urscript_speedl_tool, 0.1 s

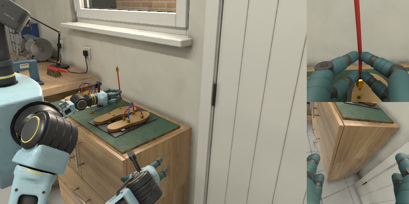R -33 529 693, -4 48 88, 89 -38 24, 112, tips 19 -66 131, 19 66 131, -19 66 131, -19 -66 131. L -191 477 1305, 77 6 63, 63 3 -77, 0, tips 18 11 130, 19 -5 132, -19 -5 132, -19 13 132. Base. Camera 599, 0 37 93, 100 1 0

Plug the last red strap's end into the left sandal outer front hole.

speedl(in_tool([0.000, 0.000, 0.000, 0.00, 0.00, 0.00]), a=5) # right
rq_move(0) # right
set_thumb([0.000, 0.000, 0.000]) # right
set_index([0.000, 0.000, 0.000]) # right
set_middle([0.000, 0.000, 0.000]) # right
set_ring([0.000, 0.000, 0.000]) # right
speedl(in_tool([-0.011, -0.002, -0.001, 0.04, 0.00, -0.03]), a=5) # left
rq_move(255) # left
set_thumb([0.000, 0.000, 0.000]) # left
set_index([0.000, 0.000, 0.000]) # left
set_middle([0.000, 0.000, 0.000]) # left
set_ring([0.000, 0.000, 0.000]) # left
set_base([0.000, 0.000, 0.00])
